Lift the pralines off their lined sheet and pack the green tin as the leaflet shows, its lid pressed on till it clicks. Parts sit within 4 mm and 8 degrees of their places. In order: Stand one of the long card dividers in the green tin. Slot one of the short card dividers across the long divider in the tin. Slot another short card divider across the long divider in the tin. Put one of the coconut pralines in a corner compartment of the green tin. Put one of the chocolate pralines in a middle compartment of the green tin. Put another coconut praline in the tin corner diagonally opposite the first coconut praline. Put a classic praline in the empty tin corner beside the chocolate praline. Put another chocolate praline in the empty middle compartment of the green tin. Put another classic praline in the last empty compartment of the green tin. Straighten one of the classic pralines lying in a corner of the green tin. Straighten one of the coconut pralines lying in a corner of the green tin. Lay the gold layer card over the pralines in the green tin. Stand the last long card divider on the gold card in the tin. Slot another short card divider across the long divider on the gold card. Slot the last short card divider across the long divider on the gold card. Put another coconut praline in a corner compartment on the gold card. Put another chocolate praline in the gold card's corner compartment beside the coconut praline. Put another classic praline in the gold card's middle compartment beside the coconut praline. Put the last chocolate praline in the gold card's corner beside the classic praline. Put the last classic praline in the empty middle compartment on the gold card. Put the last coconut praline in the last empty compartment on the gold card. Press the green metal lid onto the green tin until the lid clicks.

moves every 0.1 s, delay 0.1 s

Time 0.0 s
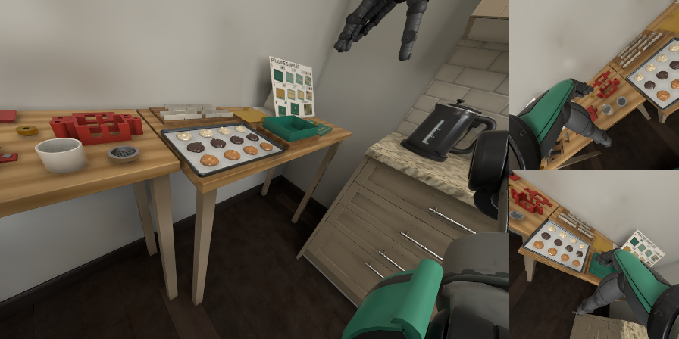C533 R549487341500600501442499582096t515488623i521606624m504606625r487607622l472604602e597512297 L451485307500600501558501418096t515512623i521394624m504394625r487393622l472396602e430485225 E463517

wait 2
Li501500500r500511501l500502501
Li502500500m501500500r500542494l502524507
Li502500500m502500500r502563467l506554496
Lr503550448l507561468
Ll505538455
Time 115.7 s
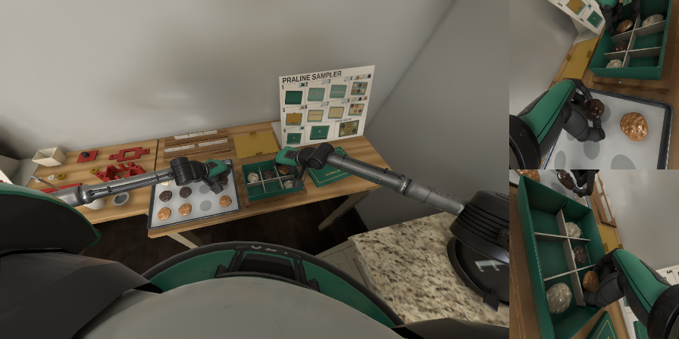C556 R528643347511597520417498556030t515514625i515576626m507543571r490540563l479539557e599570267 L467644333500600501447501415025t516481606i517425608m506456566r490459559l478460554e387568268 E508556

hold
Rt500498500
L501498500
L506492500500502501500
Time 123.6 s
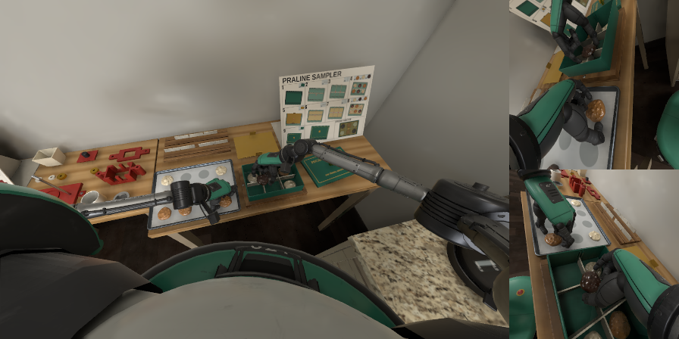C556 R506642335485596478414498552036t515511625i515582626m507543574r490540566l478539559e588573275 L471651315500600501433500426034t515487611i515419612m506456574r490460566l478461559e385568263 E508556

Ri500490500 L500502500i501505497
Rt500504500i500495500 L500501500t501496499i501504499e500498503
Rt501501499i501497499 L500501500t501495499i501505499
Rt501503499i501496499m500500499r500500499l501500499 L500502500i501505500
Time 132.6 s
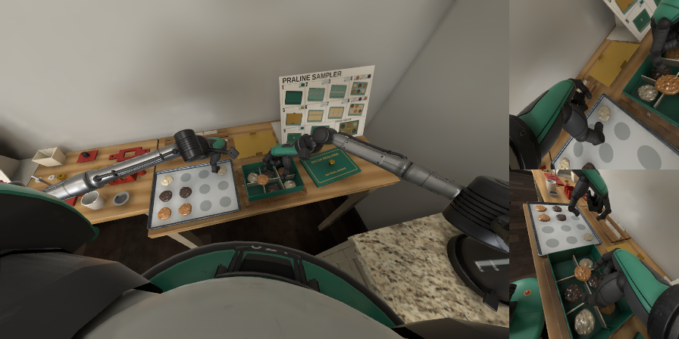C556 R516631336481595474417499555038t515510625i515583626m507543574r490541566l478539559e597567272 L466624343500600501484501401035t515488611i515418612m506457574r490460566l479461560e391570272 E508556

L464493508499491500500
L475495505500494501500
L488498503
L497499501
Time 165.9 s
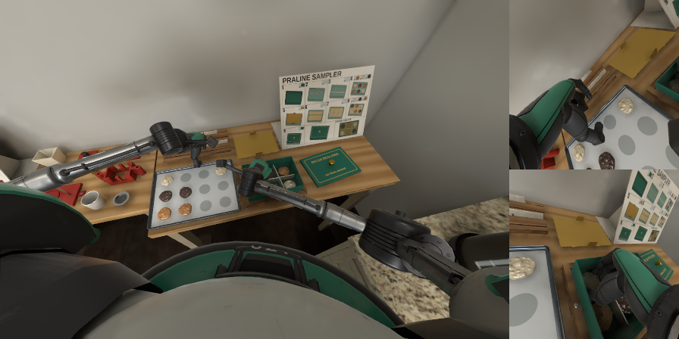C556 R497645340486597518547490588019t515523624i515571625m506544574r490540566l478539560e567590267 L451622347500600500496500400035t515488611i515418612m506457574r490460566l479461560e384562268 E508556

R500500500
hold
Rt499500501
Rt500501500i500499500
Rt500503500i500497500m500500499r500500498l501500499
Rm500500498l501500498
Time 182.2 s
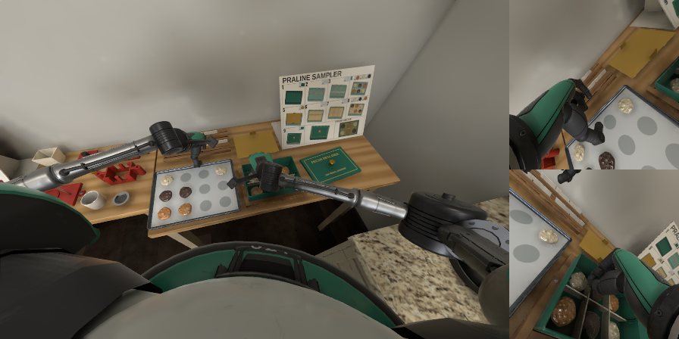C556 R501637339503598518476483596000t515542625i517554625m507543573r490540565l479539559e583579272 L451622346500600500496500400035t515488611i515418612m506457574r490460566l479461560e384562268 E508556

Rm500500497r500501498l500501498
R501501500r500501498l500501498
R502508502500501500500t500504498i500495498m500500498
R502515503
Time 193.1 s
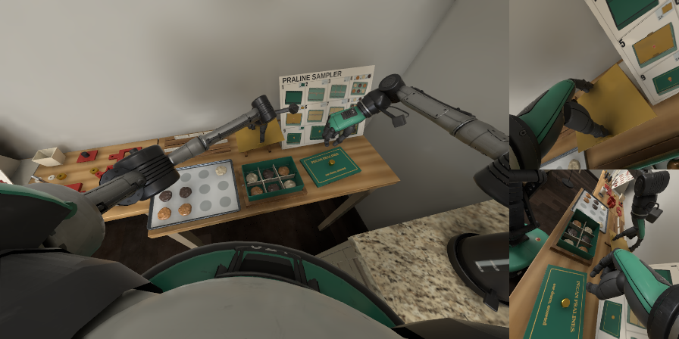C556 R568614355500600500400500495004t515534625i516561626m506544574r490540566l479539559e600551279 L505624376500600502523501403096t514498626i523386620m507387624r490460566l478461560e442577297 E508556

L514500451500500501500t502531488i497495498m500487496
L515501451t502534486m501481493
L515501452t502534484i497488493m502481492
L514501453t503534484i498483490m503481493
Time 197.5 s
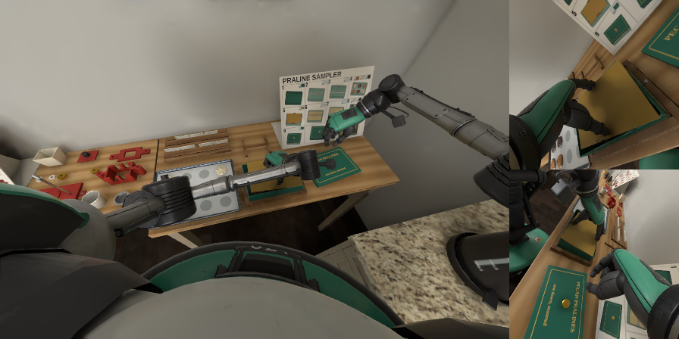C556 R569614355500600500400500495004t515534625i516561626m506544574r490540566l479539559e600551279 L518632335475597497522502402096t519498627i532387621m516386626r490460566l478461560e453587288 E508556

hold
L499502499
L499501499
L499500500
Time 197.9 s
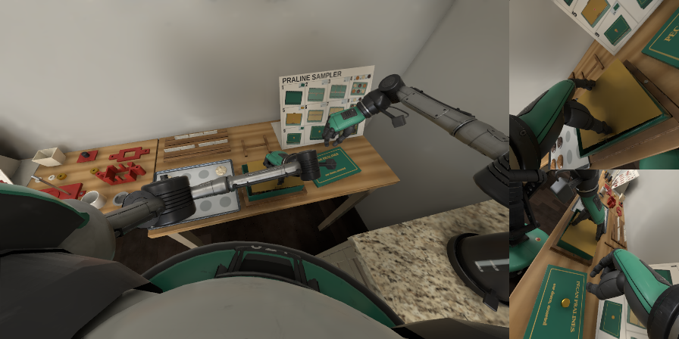C556 R568614355500600500400500495004t515534625i516561626m506544574r490540566l479539559e600551279 L518632334475597497522503402096t523497627i532386620m517385625r490460566l478461560e452587287 E508556

L499497500
L498491499
L498486499500501501500
L498485499501501501500
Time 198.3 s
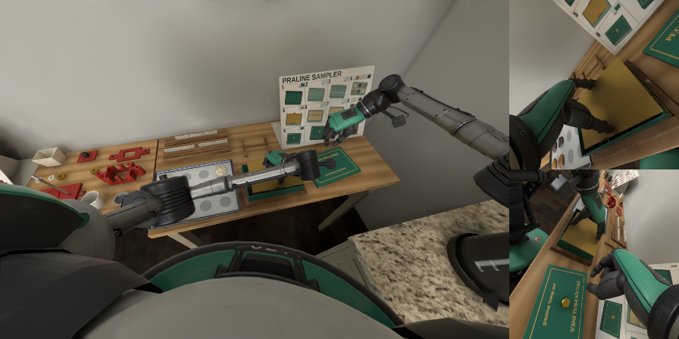C556 R568614355500600500400500495004t515534625i516561626m506544574r490540566l479539559e599551279 L517630334475597497521503402096t527497627i532385620m518385625r490460566l478461560e451587288 E508556

L498485499
L498486499
L499490500500500501500
L499496500
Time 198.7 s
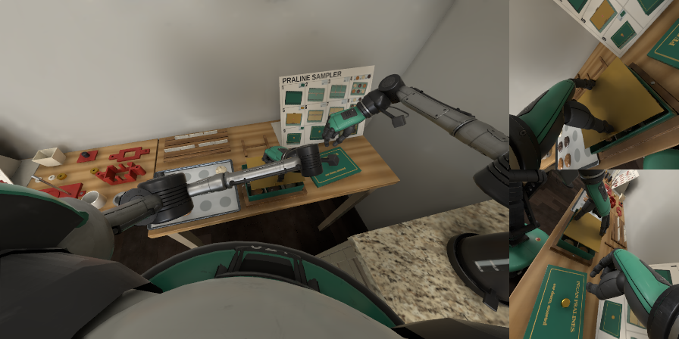C556 R568614355500600500400500495004t515534625i516561626m506544574r490540566l479539559e600551279 L516624333474597498521504402096t527497627i532385620m518385625r490460566l478461560e451586289 E508556

hold
hold
hold
L497507498500497499500
L495515496500494498500
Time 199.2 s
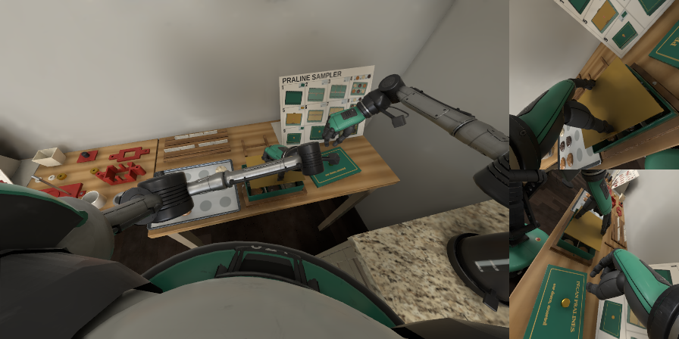C556 R568614355500600500400500495004t515534625i516561626m506544574r490540566l479539559e599551279 L516623333473596498521504402096t527497627i532385620m518385625r490460566l478461560e451586289 E508556

L496516497
L499514499
L500511500e499500500
L500507500
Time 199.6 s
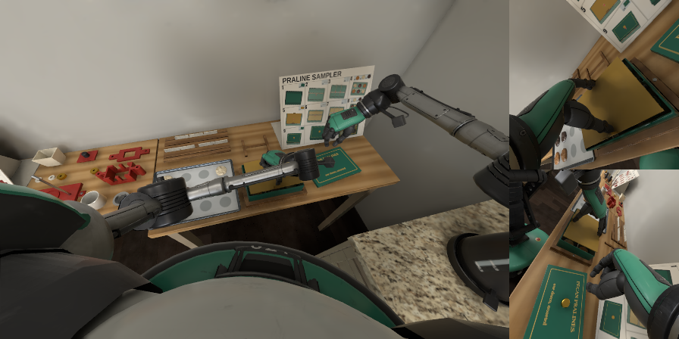C556 R568614355500600500400500495004t515534625i516561626m506544574r490540566l479539559e600551279 L515630332475597497526503403096t527497627i532385620m518385625r490460566l478461560e450588286 E508556

L500504499
L500503497
L500504498
L500505500499500500500
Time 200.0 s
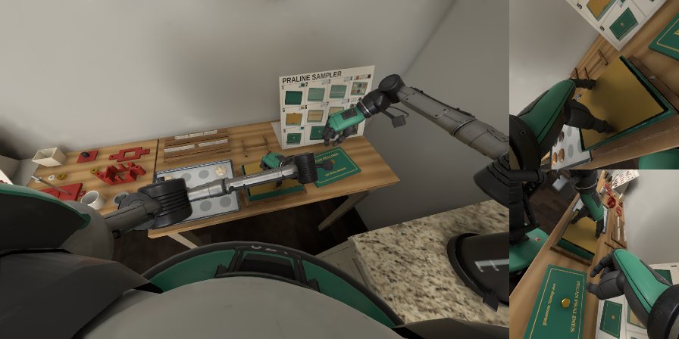C556 R568614355500600500400500495004t515534625i516561626m506544574r490540566l479539559e599551279 L515632332475597497526504403096t527497627i532385620m518385625r490460566l478461560e450588286 E508556

L499505500498500499500
L498504500498500499500
L498505501498500501500
L499507501497500502500
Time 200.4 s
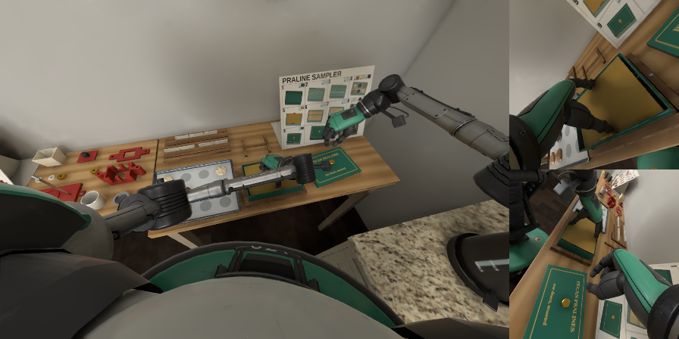C556 R568614355500600500400500495004t515534625i516561626m506544574r490540566l479539559e599551279 L514634332476597495526501403096t527497627i532385620m518385625r490460566l478461560e450589286 E508556

L501508501497500502500
L502509501496500503500
L502509501
L500508500
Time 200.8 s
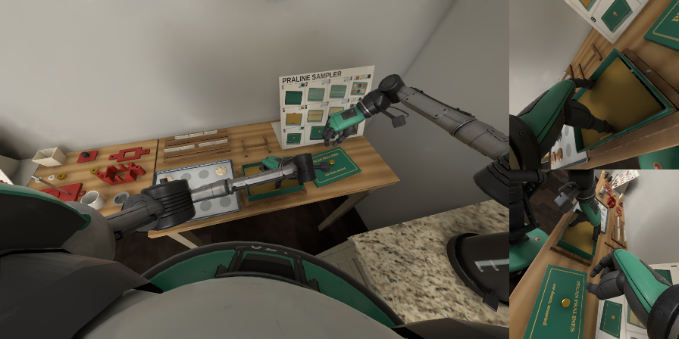C556 R568614355500600500400500495004t515534625i516561626m506544574r490540566l479539559e599551279 L514638332472595490526497403096t527497627i532385620m519385625r490460566l478461560e452588286 E508556

L500505499
L499503499
hold
hold
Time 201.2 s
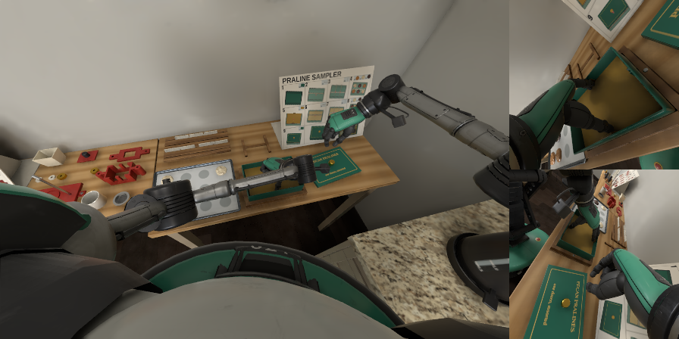C556 R568614355500600500400500495004t515534625i516561626m506544574r490540566l479539559e600551279 L515640333472595490526498403096t527497627i532385620m518385625r490460566l478461560e453589286 E508556

Lt491514497i492516506m488512501
Lt488504498i492521506m488517501
Lt490499497i494524504m491518500
Lt493495498i499516501
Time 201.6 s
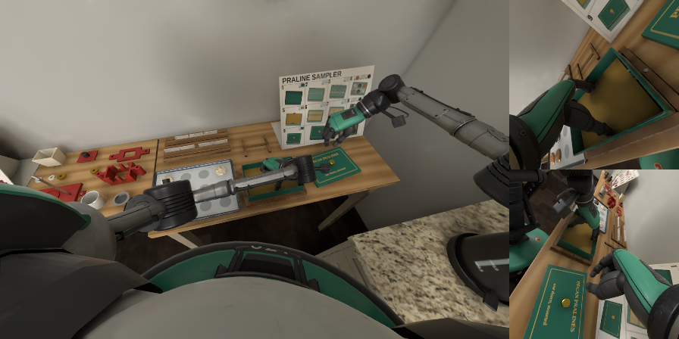C556 R568614355500600500400500495004t515534625i516561626m506544574r490540566l479539559e599551279 L515640333472595490526498403091t522501626i525395624m509395626r490460566l478461560e453589285 E508556

Lt498493499i500515501m500511500
Lt499490500i501516501m500512500
Lt500488500i500516501m500512500
Lt500489500i501515501m500512500
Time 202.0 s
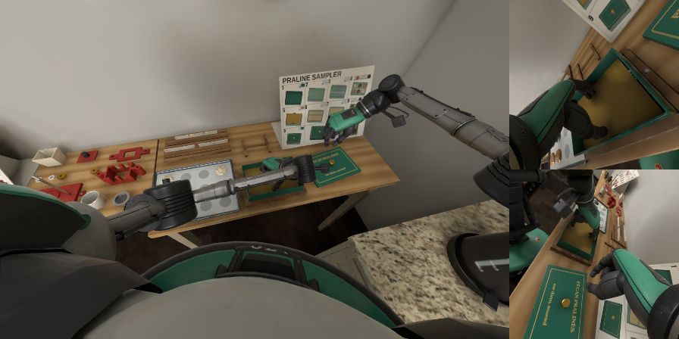C556 R568614355500600500400500495004t515534625i516561626m506544574r490540566l479539559e600551279 L515639333472595491526498403069t515493624i523407625m507411625r490460566l478461560e453589286 E508556

Lt500490500i501514500m500512500
R500500500 Lt500491500m500512500
Lt500491500i500512500m500512500
Lt500491500i500512500m500511500
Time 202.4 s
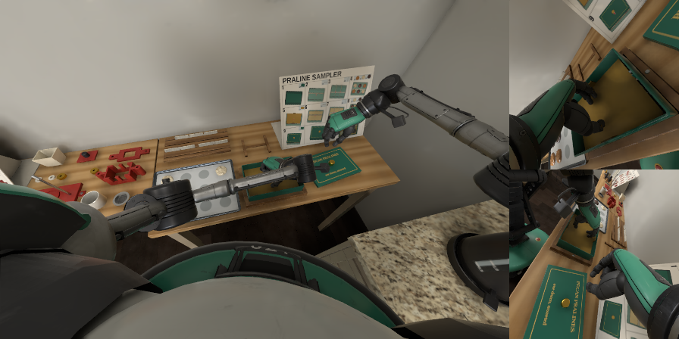C556 R568614355500600500400500495004t515534625i516561626m506544574r490540566l479539559e600551279 L515639333472596491526499403043t515480624i523416625m507427625r490460566l478461560e453588286 E508556

Lt500492500i500512500m500505500
Lt500497500i500512500m500504500
Lt500497500i501512500
Li501512500
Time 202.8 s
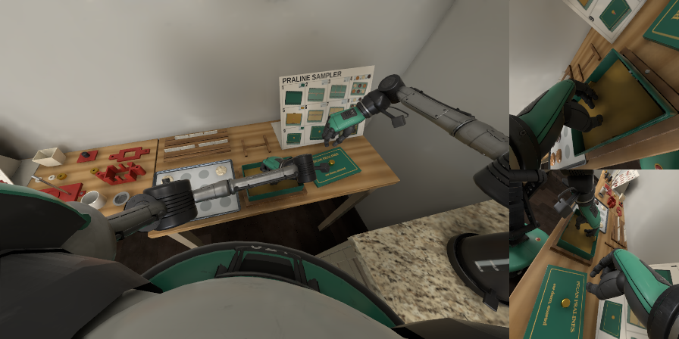C556 R568614355500600500400500495004t515534625i516561626m506544574r490540566l479539559e600551279 L515639333472596491526499403026t515470625i523422626m507436625r490460566l478461560e453588286 E508556

Li501514500
Lt501493498i500506499m500504499
Lt503476491i499514496m499511495r500500498l501500498
Lt504466484i498520493m499516492r500500497l501500497
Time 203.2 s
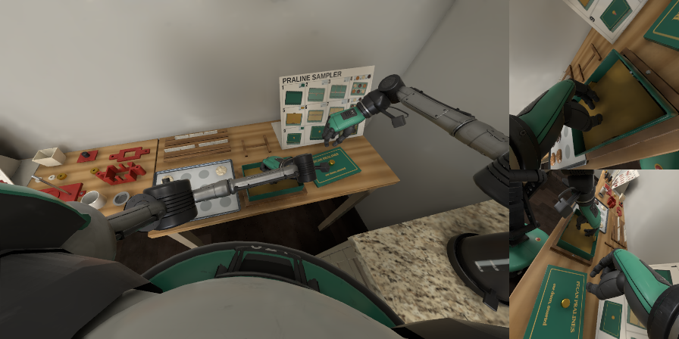C556 R568614355500600500400500495004t515534625i516561626m506544574r490540566l479539559e600551279 L515639333472596491526499404019t515468624i524428627m507439625r490460566l478461560e453588286 E508556

Lt503477489i498516495m499510494r500500497
Lt500495498i499504499m500503499r500500497l501500497
L500499499t497523508i501499503m501488505r500500502l500500502
L500489499r500500502l500500502
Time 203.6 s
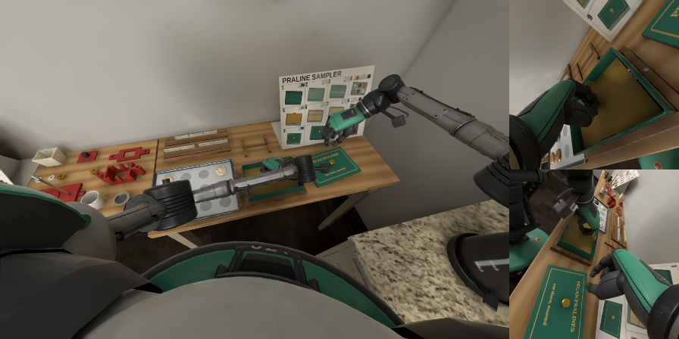C556 R568614355500600500400500495004t515534625i516561626m506544574r490540566l479539559e599551279 L515640333472595490526497403000t518446616i522439623m506449620r490460563l479461556e453589285 E508556

L497479501
L486475511500500499500t499507502m500497501r500500502l500500502
L473478522501500498500
L463488529501500497500e465493509
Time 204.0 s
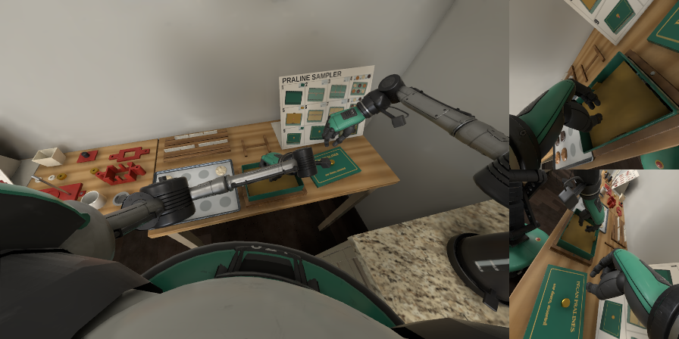C556 R568614355500600500400500495004t515534625i516561626m506544574r490540566l479539559e599551279 L512633334472596490526497403015t515468624i524438626m507438625r490460565l479461559e450588287 E508556

L457496532501500496500e461493506
L455499533501500495500e461493502
L456500533501501496500
L457500533502501496500
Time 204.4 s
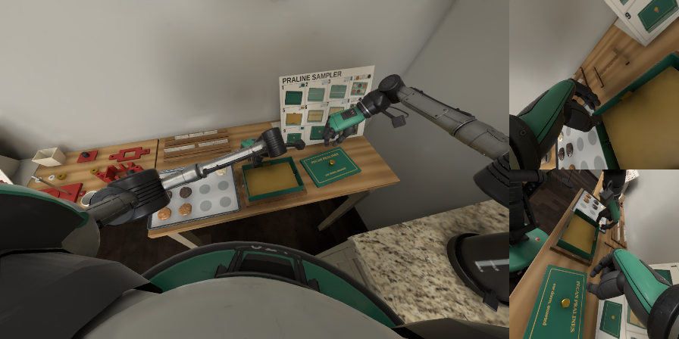C556 R568614355500600500400500495004t515534625i516561626m506544574r490540566l479539559e600551279 L495630348478597491525497403015t515468624i524438626m507438625r490460566l479461560e434585290 E508556

L457500533502500496500
L456500533502500496500
L456500534502501496500
L456500534502501496500e476488500
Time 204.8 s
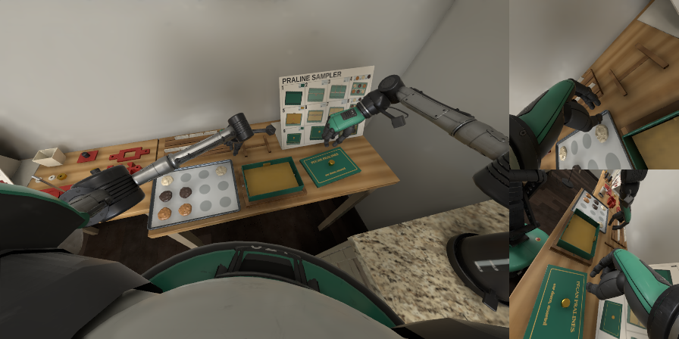C556 R568615355500600500400500495004t515534625i516561626m506544574r490540566l479539559e599551279 L476630363484598493525497403015t515468624i524438626m507438625r490460566l479461560e421581289 E508556

L456500533502500496500
L457501533502500495500
L457502533502500495500
L456504533502500496500
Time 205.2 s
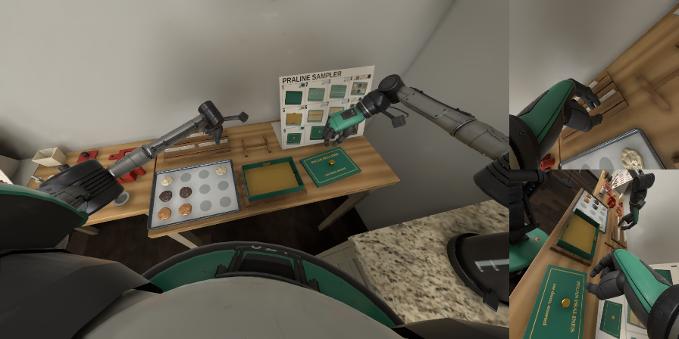C556 R568614355500600500400500495004t515534625i516561626m506544574r490540566l479539559e600551279 L458630377490599495523498403015t515468624i524438626m507438625r490460566l479461560e413577289 E508556

L457506533502501496500
L458507533502501496500
L461507531502500497500
L469505524502500497500
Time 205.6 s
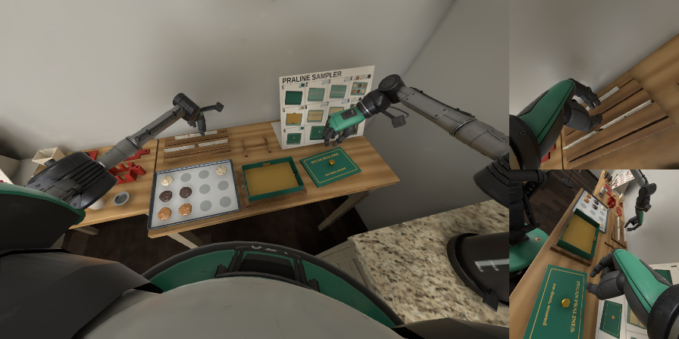C556 R568614355500600500400500495004t515534625i516561626m506544574r490540566l479539559e600551279 L439632392497600497522498403015t515468624i524438626m507438625r490460566l479461560e412573291 E508556

L479504516
L489502508501500499500
hold
hold
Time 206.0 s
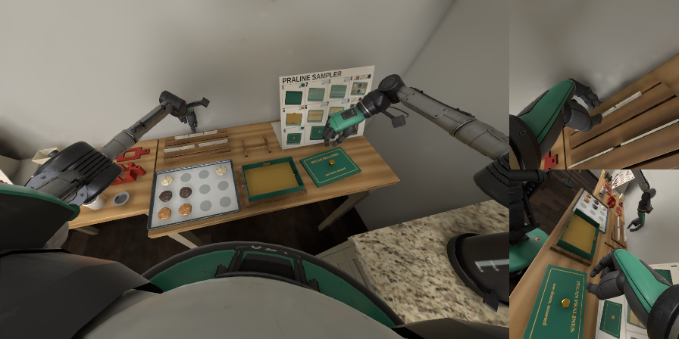C556 R568614355500600500400500495004t515534625i516561626m506544574r490540566l479539559e600551279 L429634400500600498522498403015t515468624i524438626m507438625r490460566l479461560e414571294 E508556

hold
hold
L501510500501500500500
L502520499
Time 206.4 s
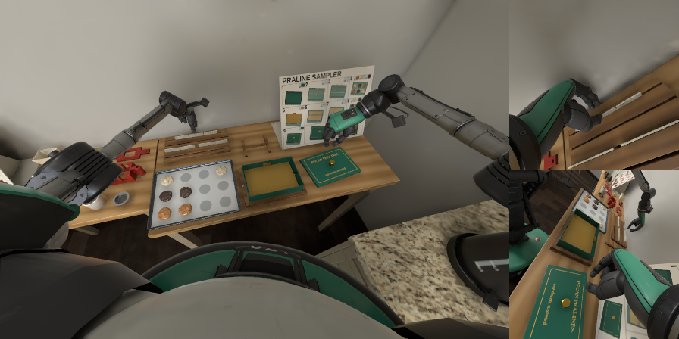C556 R568614355500600500400500495004t515534625i516561626m506544574r490540566l479539559e600551279 L429634400500600499522499403015t515468624i524438626m507438625r490460566l479461560e414571294 E508556

L502523499
L500519500
L500512500
hold
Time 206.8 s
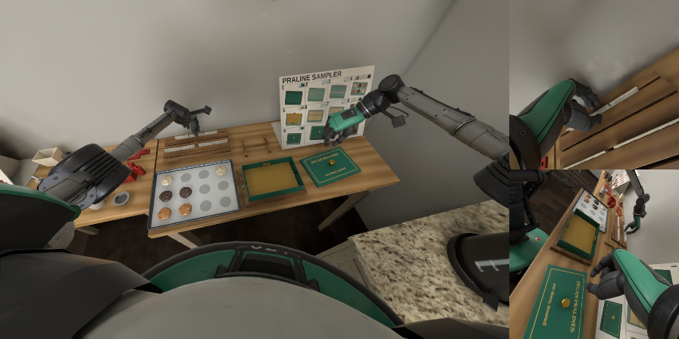C556 R568614355500600500400500495004t515534625i516561626m506544574r490540566l479539559e599551279 L430643400500600499522499402015t515468624i524438626m507438625r490460566l479461560e418573295 E508556

hold
L500499499
hold
hold
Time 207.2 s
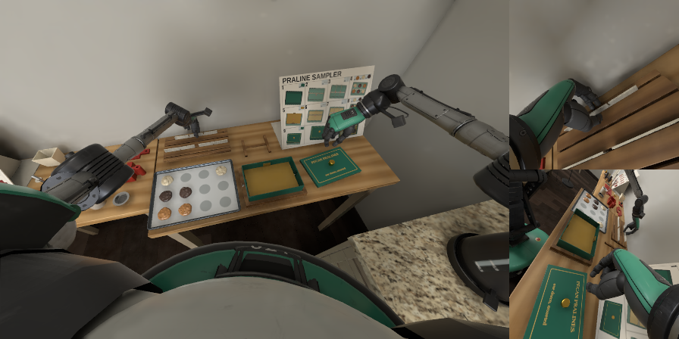C556 R568614355500600500400500495004t515534625i516561626m506544574r490540566l479539559e600551279 L430644400500600500522500402015t515468624i524438626m507438625r490460566l479461560e419573295 E508556

Lt500497500i500504500m500502500
Lt500495500i500506500m500505500
Lt500495500i500506500
Lt500495500i500506500m500505500
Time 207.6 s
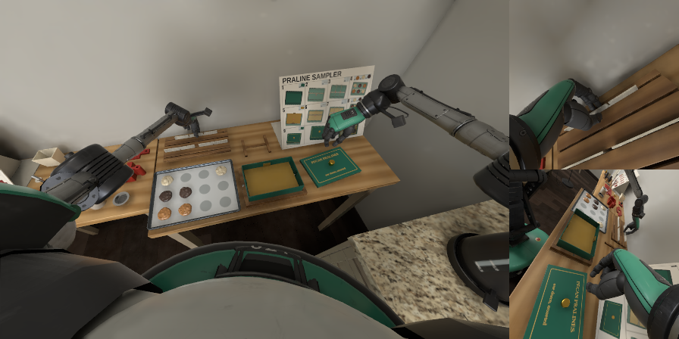C556 R568614355500600500400500495004t515534625i516561626m506544574r490540566l479539559e599551279 L430644400500600500522500403008t515465624i524442626m507441625r490460566l479461560e419573295 E508556

Lt500496500i500506500m500505500
Lt500496500m500505500
Lt500500499i500502499m500505500
Lt500495498i499504498m500501499r500500499l500500499
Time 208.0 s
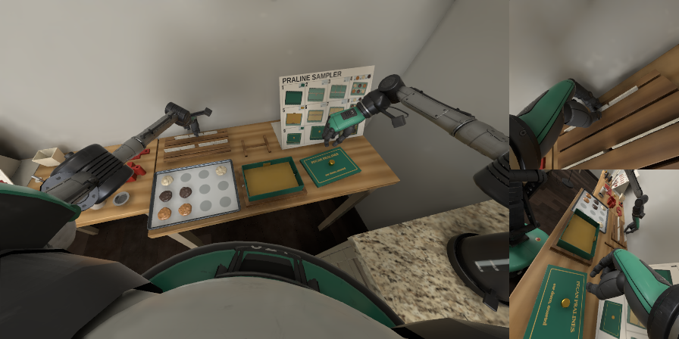C556 R568614355500600500400500495004t515534625i516561626m506544574r490540566l479539559e599551279 L430644400500600500522500403001t515463625i524447626m507447626r490460566l479461560e419573295 E508556

Lt501490497i498506498m499502498r500500498l500500498
Lt501486496i498507498m499502498r500500497l501500497
L500498500t501488496m499504498r500500497
L500488500i498508497r500500497l501499497
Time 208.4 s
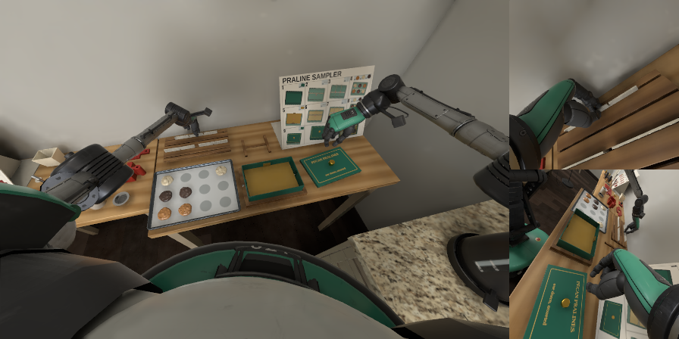C556 R568614355500600500400500495004t515534625i516561626m506544574r490540566l479539559e599551279 L430644400500600500522500403000t515460624i524447626m506446625r490460564l479461557e419573295 E508556

L502476498i498509497r500500497e485494496
L512467490r500500497l500500498e478495492
L524465482i498507497r500500497l500500498e479498489
L533473475500500500500e484502488
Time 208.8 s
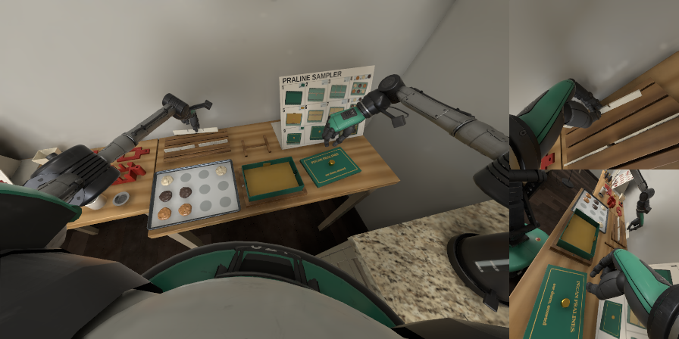C556 R568614355500600500400500495004t515534625i516561626m506544574r490540566l479539559e600551279 L433633397500600500522500403000t514461624i524449626m506446625r491460560l479460555e413572293 E508556

L540482471r500499497l500499498
L544493468
L544498467
L545500467m500505497r499499499l500499499
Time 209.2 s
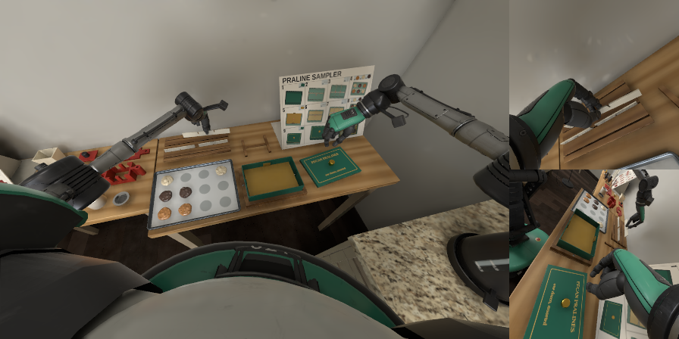C556 R568614355500600500400500495004t515534625i516561626m506544574r490540566l479539559e599551279 L450627385500600501523501403000t514461624i524448626m506446625r491459557l479459552e408574288 E508556

L545500467500501499500
L545500467
L545500467499500499500r500498499l500500499e512509499
L544500467
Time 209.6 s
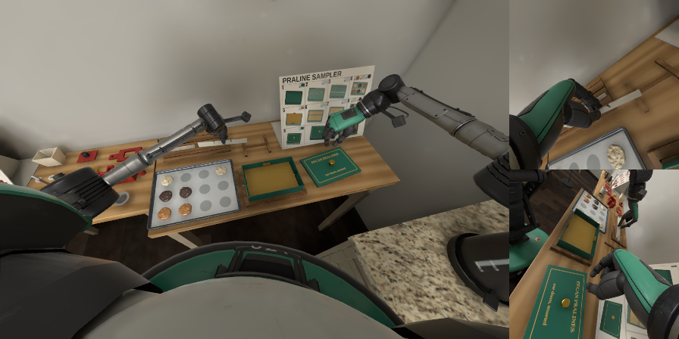C556 R568614355500600500400500495004t515534625i516561626m506544574r490540566l479539559e600551279 L470627370501600501522501402000t514461624i524448626m506446625r490459557l478458552e411579285 E508556

L544500467
L544500467
L544500467500500499500
L544500468
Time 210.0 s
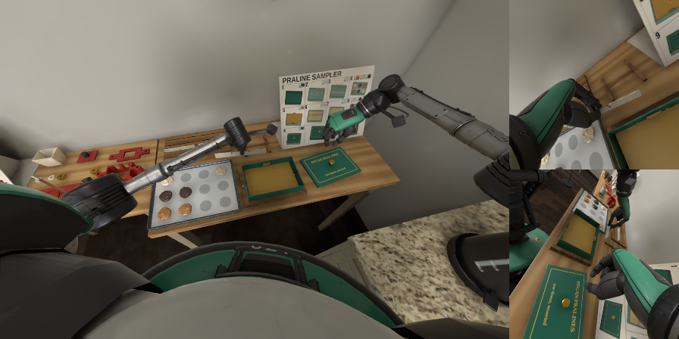C556 R568614355500600500400500495004t515534625i516561626m506544574r490540566l479539559e599551279 L491627354502600501522501403000t514461624i524448626m506446625r490457556l478458551e422585284 E508556

L544499468e527509501
L543500468e528507501
L540500471
L532500477
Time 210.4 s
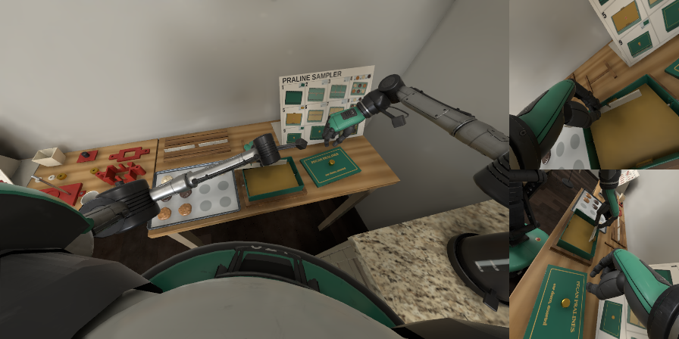C556 R568614355500600500400500495004t515534625i516561626m506544574r490540566l479539559e599551279 L510627340502600501522501403000t514461624i524448626m506446625r490457556l478458551e434589284 E508556

L522500483
L511499491
hold
L500500500
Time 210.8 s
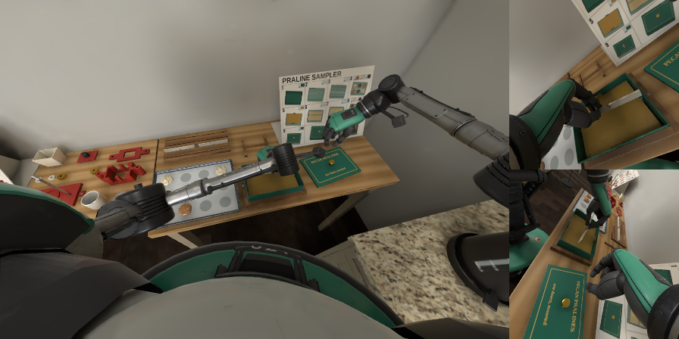C556 R568614355500600500400500495004t515534625i516561626m506544574r490540566l479539559e599551279 L516627336502600501522501403000t514461624i524448626m506446625r490457556l478458551e439590284 E508556

hold
hold
L502500499504494499500
L504501498508489498500
L503502498506492499500
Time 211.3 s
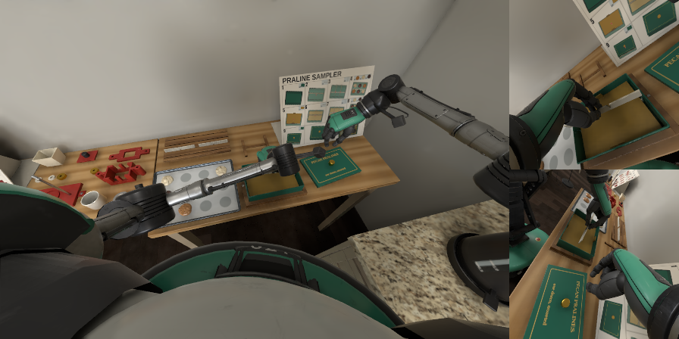C556 R568614355500600500400500495004t515534625i516561626m506544574r490540566l479539559e599551279 L516627336502600503526503403000t514461624i524448626m506446625r490457556l478458551e440591283 E508556

L501503499
L500505500
L499505500
L497504499
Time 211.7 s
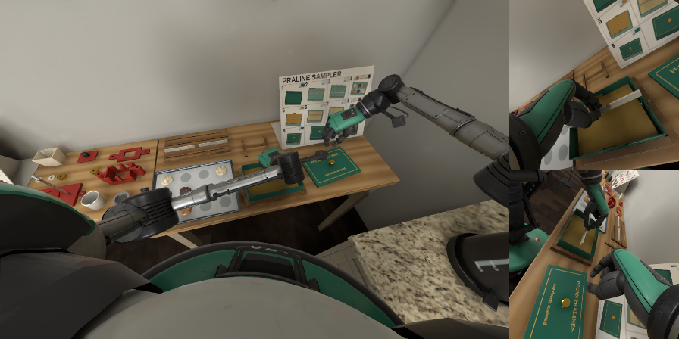C556 R568614355500600500400500495004t515534625i516561626m506544574r490540566l479539559e599551279 L517628336503600509532507406000t514461624i524448626m506446625r490457556l478458551e442592282 E508556

L496504499
L498505499499500502500
L500505500499500503500
L501506500499500503500
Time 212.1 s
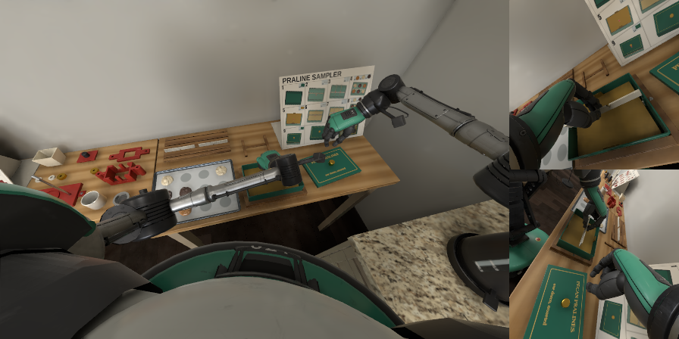C556 R568614355500600500400500495004t515534625i516561626m506544574r490540566l479539559e600551279 L516631335502600508532507406000t514461624i524448626m506446625r490457556l478458551e441592281 E508556

L502508500500500503500
L501512500500500502500
L501514500
L500510499
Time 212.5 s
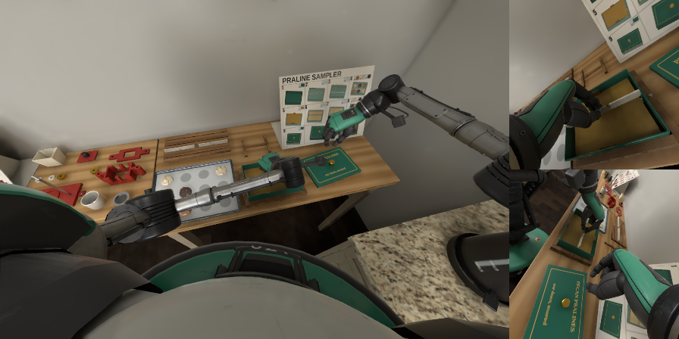C556 R568614355500600500400500495004t515534625i516561626m506544574r490540566l479539559e599551279 L516634335498600508532508406000t514461624i524448626m506446625r490457556l478458551e443592281 E508556

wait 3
Lt501495499i499504499m500503499
Lt500501500i500501500m500501500
Li500499500m500499500
Lt500501500i500498500m500498500
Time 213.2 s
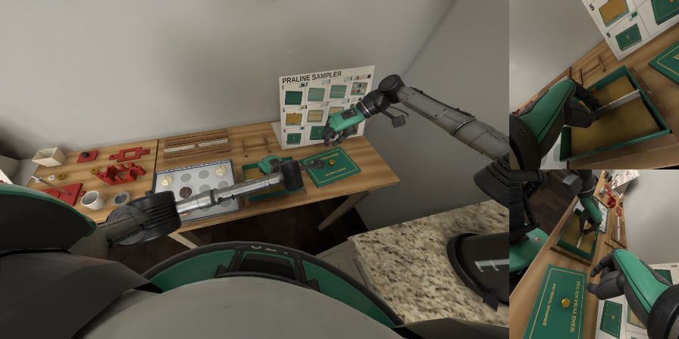C556 R568614355500600500400500495004t515534625i516561626m506544574r490540566l479539559e599551279 L516637335498600508532508406000t514461624i524447626m506445625r490457556l478458551e443593280 E508556

Lt500502500m500498500
Lt500503500i500497500m500497500
Lt500506500i500491500m500494500r500502504l500501503
Li500492499m500495500r500501503
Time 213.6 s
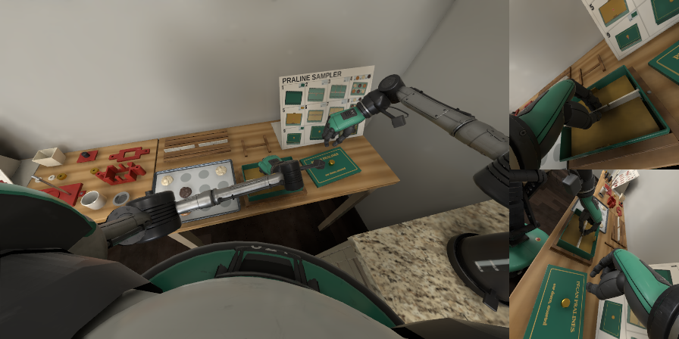C556 R568614355500600500400500495004t515534625i516561626m506544574r490540566l479539559e599551279 L516637335498600508532508406004t514463624i524445626m506443625r490457556l478458551e443593280 E508556

Lt501503500i500495499r500502507l501502506
hold
Lr500500504l500500503
Lr500500502l500500502
